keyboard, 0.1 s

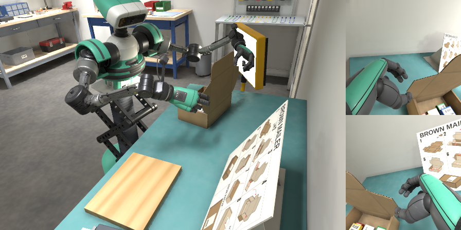R 81 433 803, 50 57 65, 80 -2 -60, 32, tips 15 24 125, 23 70 126, 6 71 125, -10 40 67, -21 39 60. L 304 435 1117, -49 57 -66, -81 0 59, 32, tips 15 -24 124, 23 -70 125, 6 -70 125, -10 -40 66, -21 -39 59. Base. Camera 616, -3 53 85, 100 5 0

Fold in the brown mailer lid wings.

R> d6 r1 w9 L> a6 s9
